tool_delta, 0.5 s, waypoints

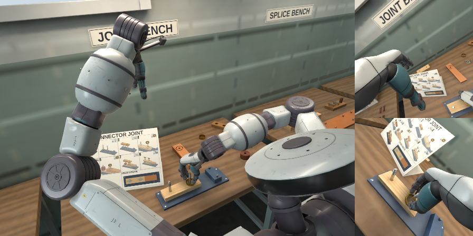R 12 766 795, -1 100 0, -73 0 69, 27, tips 21 35 153, 34 81 155, 9 82 155. L -175 296 803, 0 100 0, 45 0 -89, 119, tips 21 14 152, 30 -130 154, 6 -130 154. Base. Camera 1702, -3 48 88, 100 7 0

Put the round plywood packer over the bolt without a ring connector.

R457491423501500521539t500478500i500521500m500520499 L500502499500500500500 B500499500
